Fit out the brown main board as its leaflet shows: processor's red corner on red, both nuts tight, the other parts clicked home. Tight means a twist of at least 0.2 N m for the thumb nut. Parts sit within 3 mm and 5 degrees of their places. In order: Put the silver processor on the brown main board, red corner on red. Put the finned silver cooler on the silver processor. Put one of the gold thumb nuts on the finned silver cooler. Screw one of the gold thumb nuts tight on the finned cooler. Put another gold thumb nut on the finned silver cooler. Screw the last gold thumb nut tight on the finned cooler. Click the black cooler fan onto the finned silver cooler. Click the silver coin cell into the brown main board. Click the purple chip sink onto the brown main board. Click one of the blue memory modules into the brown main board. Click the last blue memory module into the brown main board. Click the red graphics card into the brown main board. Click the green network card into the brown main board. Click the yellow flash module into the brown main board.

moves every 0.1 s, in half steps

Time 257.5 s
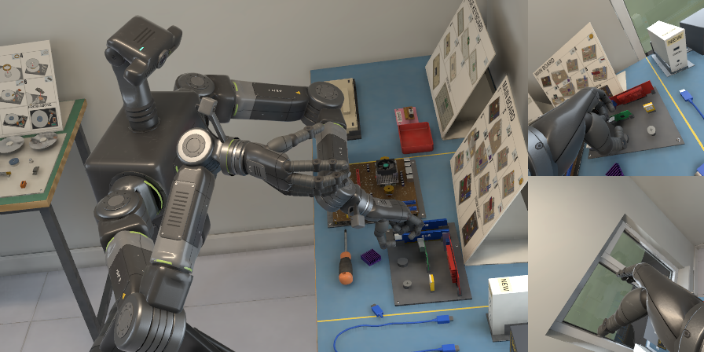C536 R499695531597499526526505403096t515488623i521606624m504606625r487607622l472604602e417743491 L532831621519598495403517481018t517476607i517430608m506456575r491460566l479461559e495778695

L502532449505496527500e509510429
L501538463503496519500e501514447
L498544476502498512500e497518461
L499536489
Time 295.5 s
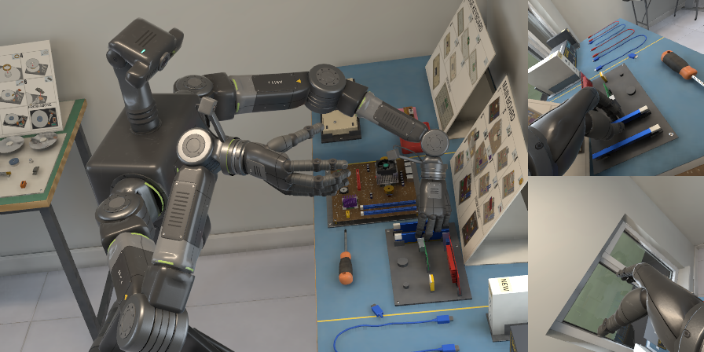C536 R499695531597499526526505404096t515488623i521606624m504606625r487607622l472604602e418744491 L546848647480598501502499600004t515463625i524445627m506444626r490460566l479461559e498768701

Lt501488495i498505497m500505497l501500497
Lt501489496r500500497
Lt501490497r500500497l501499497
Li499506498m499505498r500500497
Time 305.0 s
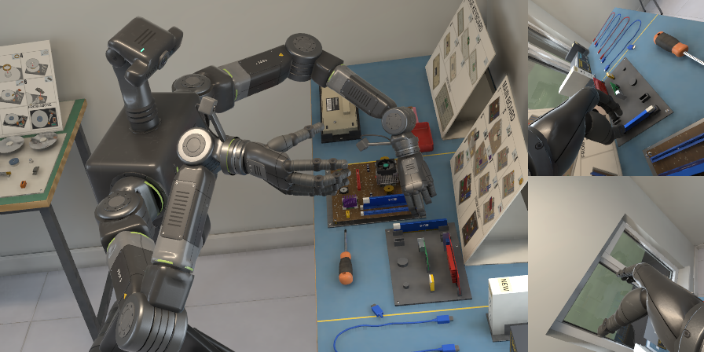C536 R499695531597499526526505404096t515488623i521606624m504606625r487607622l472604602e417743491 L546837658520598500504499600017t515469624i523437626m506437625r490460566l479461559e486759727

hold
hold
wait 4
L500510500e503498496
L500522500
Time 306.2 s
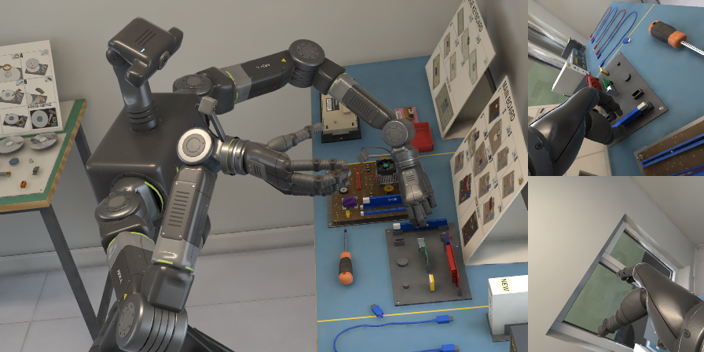C536 R499695531597500526526505403096t515488623i521606624m504606625r487607622l472604602e417743491 L546846657521598501502499600017t515469624i523437626m506437625r490460566l479461559e487763725

L498514501t500495500i500507500m500505500
L498504501t500495500i500507499m500505500
Lt500495500i500507499m500505500
Lt500496500i500504500m500505500
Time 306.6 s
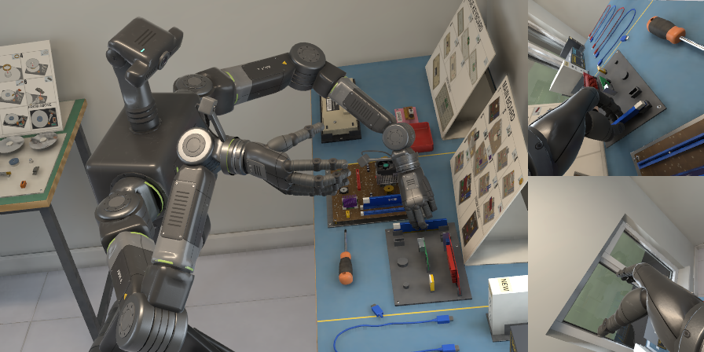C536 R499695531597499526526505403096t515488623i521606624m504606625r487607622l472604602e417743491 L546848657521598500502499600006t515464625i524444626m506443625r490460566l479461559e487764724

Lt500501500i500501500m500505500
L498500501t500497499i500503499m500501499
Lt501492497i499504498m500502498r500500499
Lt501487496i499506497m500504497r500500497l500500498
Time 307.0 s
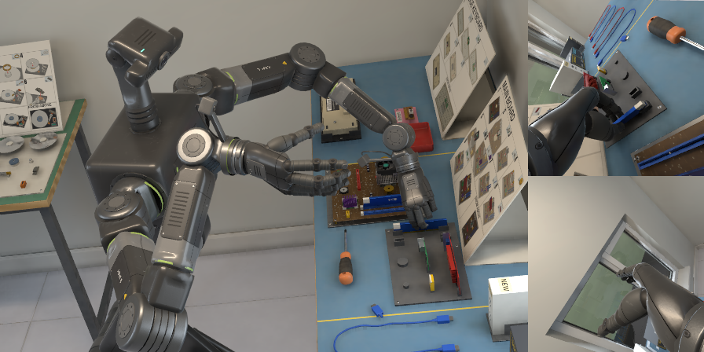C536 R499695531597499526526505403096t515488623i521606624m504606625r487607622l472604602e417743491 L546848657521598500502499600004t515463624i524445626m506445625r490460565l479461559e487764724

Lt501487496i498507498l501500497
Lm500505498r500500497
Li498507498r500500497l501499497
hold
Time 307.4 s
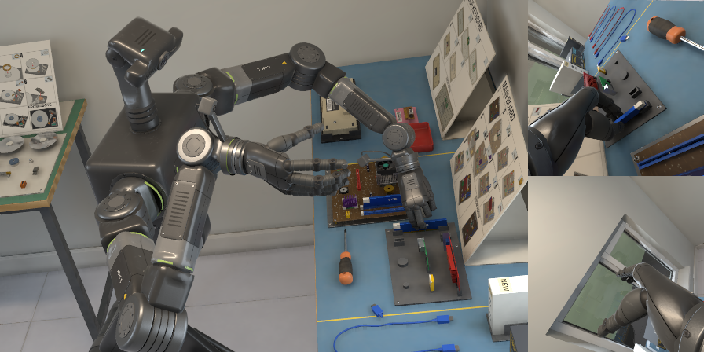C536 R499695531597499526526505403096t515488623i521606624m504606625r487607622l472604602e417743491 L546848657521598500502499600003t515462624i523445626m507445625r490460561l479460555e487764724

L498496501r500500497l500500498
L498486501i499507497l500500498
L498474501r500499497l500500498
L495462507
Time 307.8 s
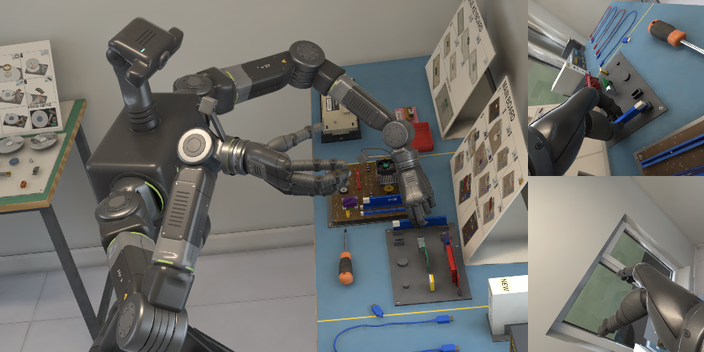C536 R499695531597500526526505403096t515488623i521606624m504606625r487607622l472604602e417743491 L546845657521598500502499600003t515462624i524445626m507444625r490459558l479460553e487763725

L486460517l500499498e487472523
L471464534498500501500e472472540
L455472552t502489496r499499499l500499499e458478552
L443486567
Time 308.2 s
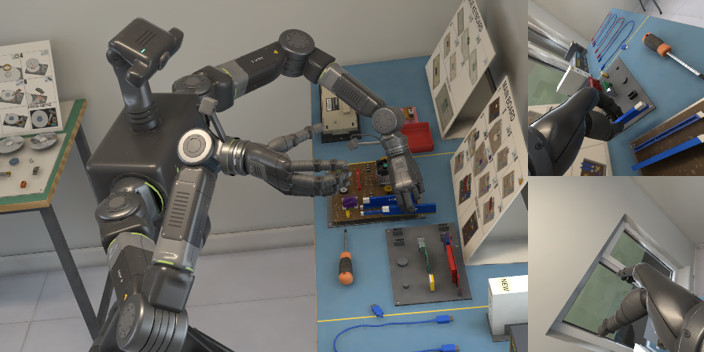C536 R499695531597500526526505404096t515488623i521606624m504606625r487607622l472604602e417743491 L539839666521598500502500600003t515462624i524445626m507444625r490458557l478459551e481758733

L441494568500502500500
L447504558r500498499l500499500
L462508543
L480514522499500503500
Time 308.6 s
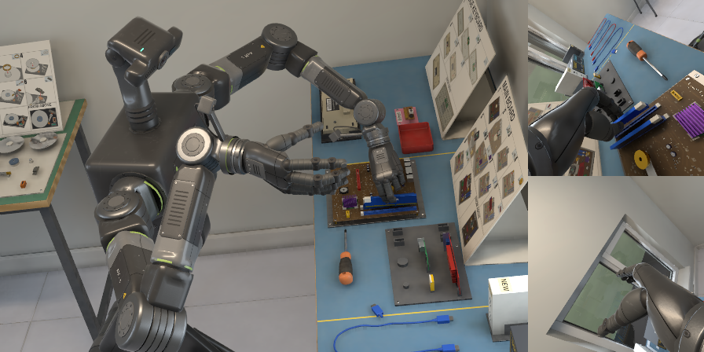C536 R499694532597499526526505404096t515488623i521606624m504606625r487607622l472604602e417743491 L530840677521598500503500600003t515462624i524445626m507444625r490457556l478458551e470757743

L491516509499500503500
L498512501
hold
hold
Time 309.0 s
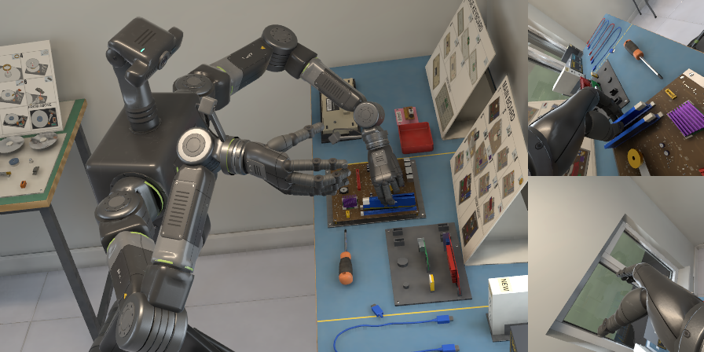C536 R499695531597499526526505403096t515488623i521606624m504606625r487607622l472604602e417743491 L530842677520598499503500600003t515462624i524445626m507444625r490457556l478458551e470758743

hold
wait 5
L499502498497498499500t503489497m499506497
L501506497496496500500
L499506498
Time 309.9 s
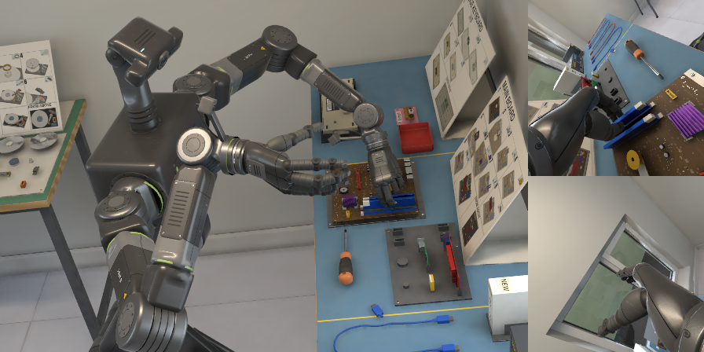C536 R499695531597499526526505403096t515488623i521606624m504606625r487607622l472604602e417743491 L530843677520598498502502600003t515463624i524445626m506445625r490457556l478458551e470758743

L499504498500498500500
L498506501
L500506500
L500506500
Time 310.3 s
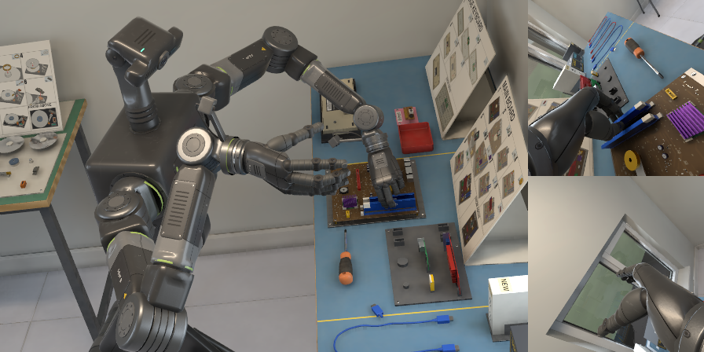C536 R499695531597499526526505403096t515488623i521606624m504606625r487607622l472604602e417743491 L530844677520598498501502600003t515462624i524445626m506445625r490457556l478458551e470759742

hold
hold
L498502501t501485495i498508497m499507497
L498508501t503474489i497513495m499512494r500501501l501500501
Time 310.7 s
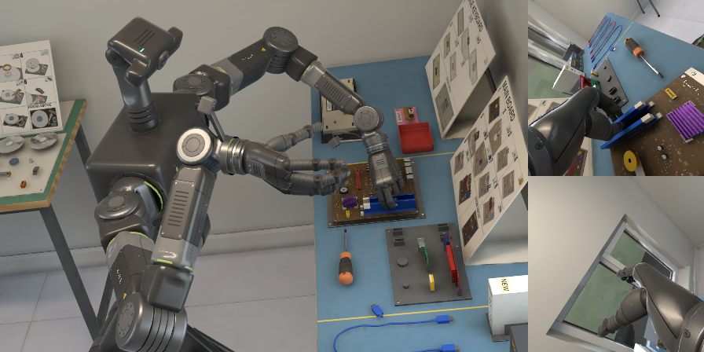C536 R499695531597499526526505403096t515488623i521606624m504606625r487607622l472604602e417743491 L530845677520598498501502600003t515462624i524445626m506445625r490457556l478458551e470759742

L500516500t505466482i496518492m499516491
L500520500t505466482
L498522501r500500499l500500499
L499522503r500499499
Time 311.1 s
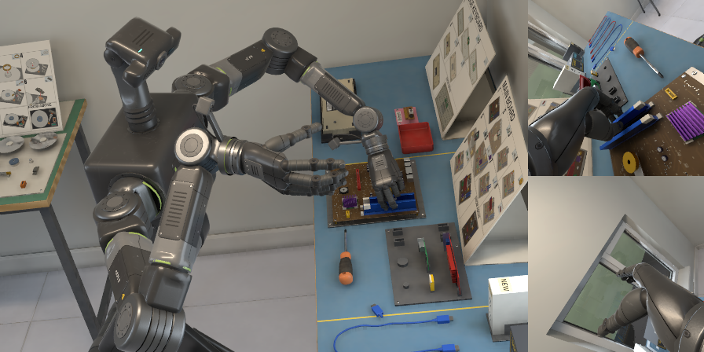C536 R498694531597499526526505404096t515488623i521606624m504606625r487607622l472604602e417743491 L530845676521598498501502600000t514461624i525447625m504445625r490458557l478458552e471760742

L499524503
hold
hold
L499522503
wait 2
L501506502501500502500t505470486i495515493m502513493
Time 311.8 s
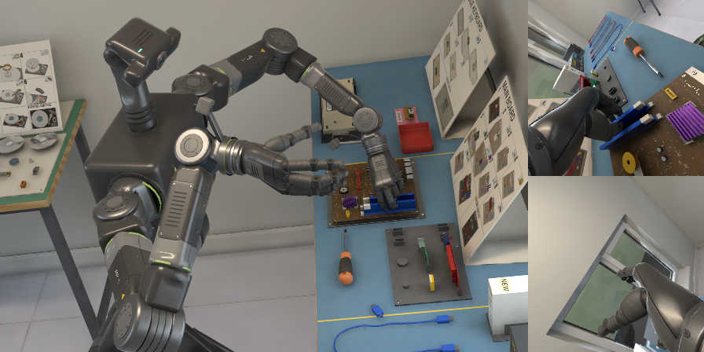C536 R498694531597499526526505403096t515488623i521606624m504606625r487607622l472604602e417743491 L530845676521598498501502600000t514461624i525447625m504445625r490457556l478458551e471760742

L499510503t505473488i495513494m502512494
L499508503t504475489i495512494m500511494
L496500502t503477490i496511495
L498496501t503478491m499510495
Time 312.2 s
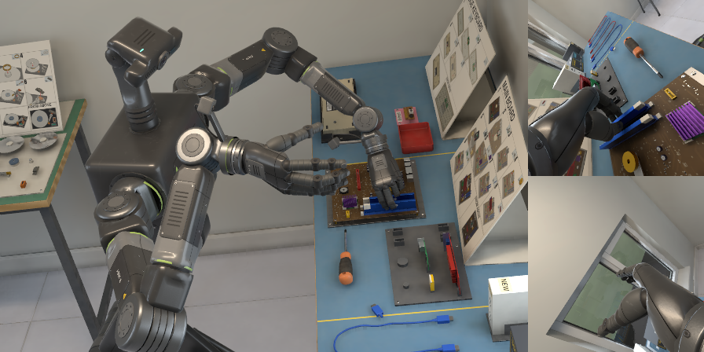C536 R499695531597499526526505403096t515488623i521606624m504606625r487607622l472604602e417743491 L529845677521598498501502600001t513461624i522445625m505445625r490457556l478458551e470760742

L500492500t504479492
L500490500t504480492i499511496
L500490500
hold
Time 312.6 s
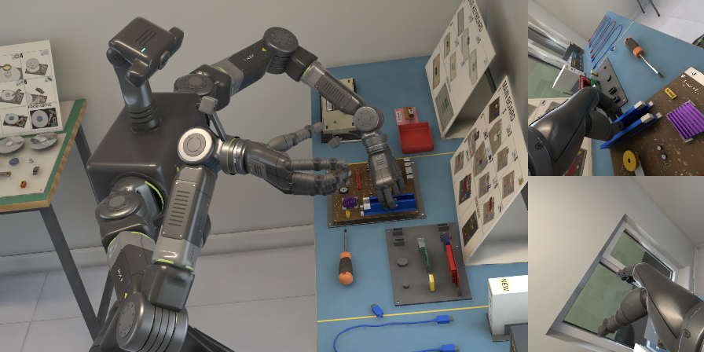C536 R499695531597500526526505403096t515488623i521606624m504606625r487607622l472604602e417743491 L530845677520598498501502600002t515461624i524445626m506445625r490457556l478458551e470759743

Lt502481492
Li497510496
hold
Lt501485495i498508497m500507496
Lt500495499i500503499m500503499
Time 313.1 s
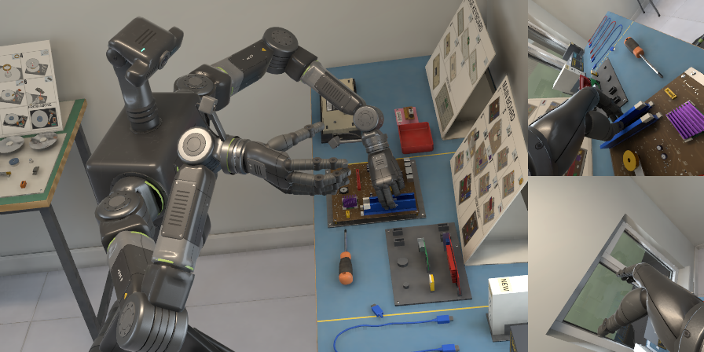C536 R499695532597500526526505403096t515488623i521606624m504606625r487607622l472604602e417743491 L530845677520598498501502600003t515462624i524445626m506444625r490457556l478458551e470759743

L497494499t500501500i501500500m500499500
L497496499i500499500
L496498497t500501499i500498500m500498500
Lt500501500i500497500m500497500
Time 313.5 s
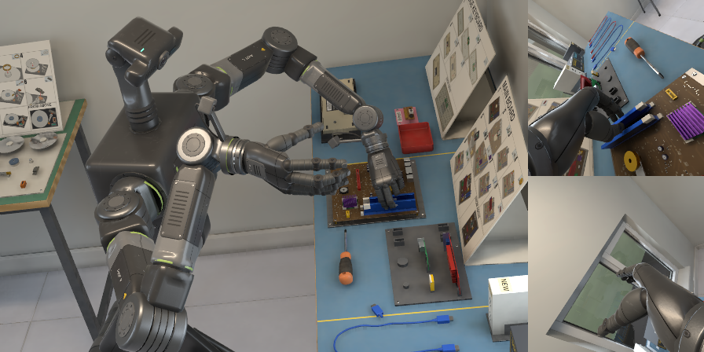C536 R499695531597499526526505403096t515488623i521606624m504606625r487607622l472604602e417743491 L530844677521598498501502600007t514465624i524443626m506443625r490457556l478458551e470759743

Lt500504500i500494500m500496500r500501501l500501501
Lr500500503
L500498500i499497500m500498500r500501504l501502505
Lt501502500r500501503l501501504
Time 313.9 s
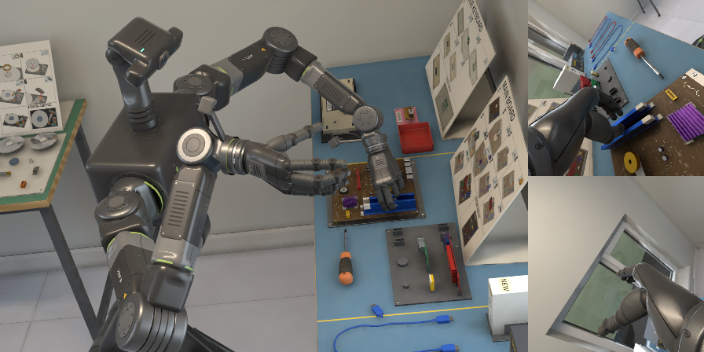C536 R499695531597499526526505403096t515488623i521606624m504606625r487607622l472604602e417743491 L530844676521598498501502600014t515467624i524438626m506439625r490458560l478460554e470759743

Lr500503504l501502504
L498498501r500502504l501501503
L498488501i500501500r500502503
L498474501t500502501r500500502l500500502
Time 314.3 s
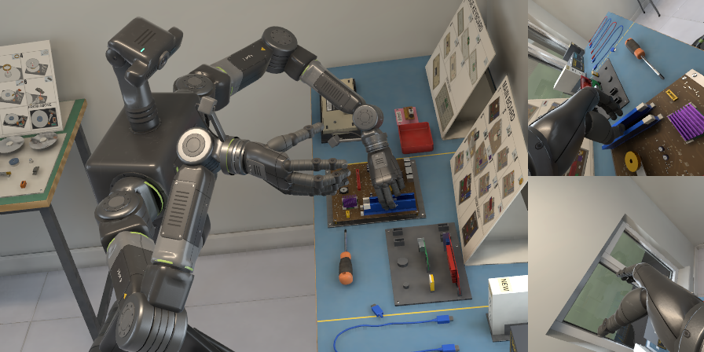C536 R499695531597499526526505403096t515488623i521606624m504606625r487607622l472604602e417743491 L530843677521598498501502600015t515468624i523439626m506439625r490460564l479461558e470759743

L502460495497494499500r500500502
L503456489495486498500t500503500i500497499m500497500l500500501
L507460483491478496500t500505500i500494500m500494500l500499501
L510468476488472491500i500494500
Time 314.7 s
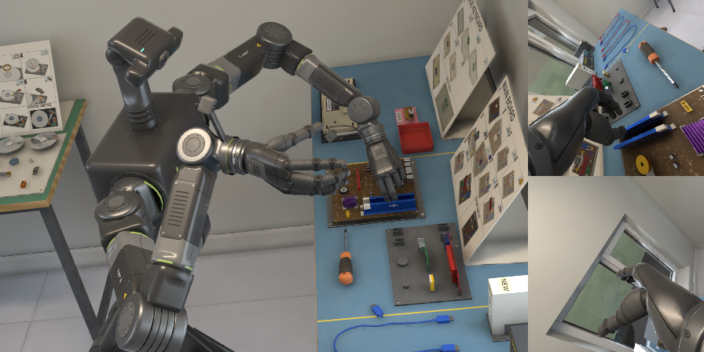C536 R499695531597499526526505403096t515488623i521606624m504606625r487607622l472604602e417743491 L531835674523597496489506599023t515472625i523435626m506435625r490460565l479461559e467756745

L512474471487470489500
L512476468486470487500
L512480468487474489500e507486496
L511486469488478491500e511488494
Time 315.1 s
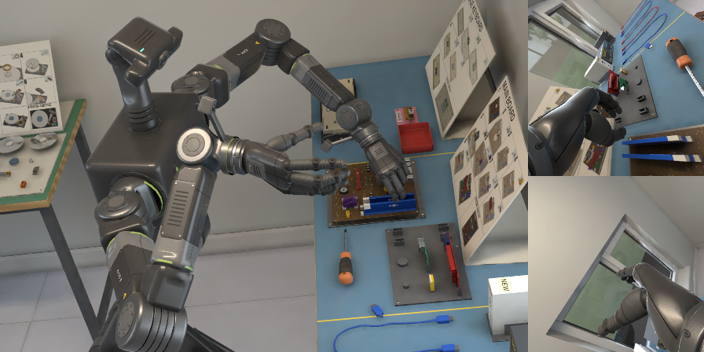C536 R499694531597499526526505403096t515488623i521606624m504606625r487607622l472604602e417743491 L534831668532594493471517594026t515474625i523433626m506433625r490460566l479461559e466754746

L512488471489482492500
L510490467490482494500
L513490466488480495500
L516490462487478493500
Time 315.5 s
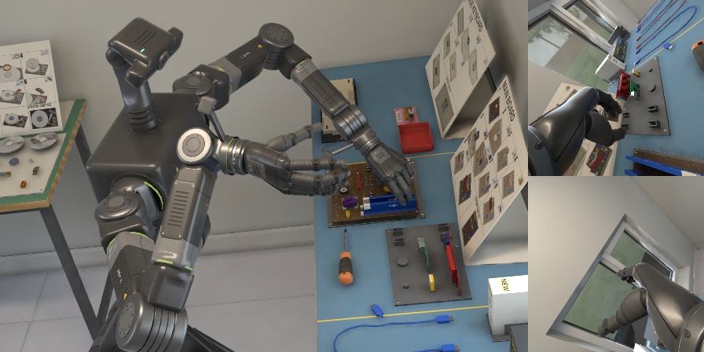C536 R499695531597499526526505403096t515488623i521606624m504606625r487607622l472604602e417743491 L537829661537592490459526588026t515474625i523433626m506433625r490460566l479461559e468757744

L522490456486474496500
L528490446485468497500
L532490437484464500500
L533492435485464501500
